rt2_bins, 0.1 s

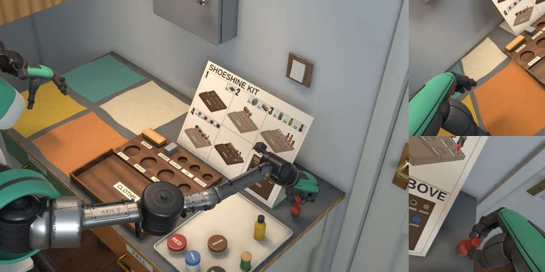R 739 -408 77, 1 0 -100, 97 -26 1, 13, tips 15 33 125, 24 62 125, 6 60 125, -10 41 57, -21 41 52. L 379 316 212, 0 0 -100, -100 0 0, 96, tips 15 12 123, 21 -106 124, 4 -106 125, -13 -107 122, -28 -104 102. Base. Camera -139 -981 1172, 51 57 -65, 74 -67 1

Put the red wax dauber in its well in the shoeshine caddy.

0 127 128 141 128 128 128 255 128 128 128 128 128 128 128 128 128 128 128 128 128 128 128 128 128 128 128 128 128 0 128 128 128 128 128 128 128 128 128 128 128 128 128 128 128 128 128 128
